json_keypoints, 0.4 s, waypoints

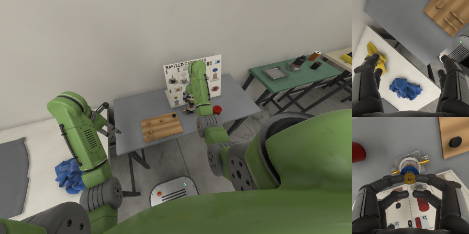R 589 -291 93, 0 0 -100, 31 95 0, 19, tips 18 -18 131, 18 17 131, -18 11 129, -18 -11 129. L 483 235 196, 26 3 -97, -76 -61 -22, 126, tips 18 74 147, 18 -74 147, -18 -74 147, -18 74 147. Base. Head -17 57. Camera 101 -22 740, 51 -16 -84, -30 -95 0
{"right": {"points": [590.0, -290.7, 213.3, 583.4, -309.0, 93.3, 595.6, -272.1, 93.3], "thumb": [18.1, -18.3, 131.0], "index": [18.4, 16.6, 131.5], "middle": [-18.4, 11.5, 129.3], "ring": [-18.4, -11.0, 129.0]}, "left": {"points": [452.7, 231.4, 312.0, 427.9, 189.9, 180.1, 539.0, 279.3, 212.0], "thumb": [18.4, 74.0, 146.6], "index": [18.4, -74.1, 146.5], "middle": [-18.4, -74.1, 146.5], "ring": [-18.4, 74.1, 146.5]}, "base": [0.0, 0.0, 0.000], "head": [-0.305, 1.003]}

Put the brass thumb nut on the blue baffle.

{"right": {"points": [577.0, -302.5, 212.4, 565.4, -305.6, 92.4, 588.4, -299.2, 92.4], "thumb": [18.1, -13.4, 129.1], "index": [17.4, 11.3, 129.6], "middle": [-18.4, 10.8, 129.6], "ring": [-18.4, -11.5, 129.2]}, "left": {"points": [452.6, 231.7, 312.0, 427.8, 190.1, 180.2, 538.9, 279.5, 212.0]}, "base": [-0.1, 0.1, 0.000]}
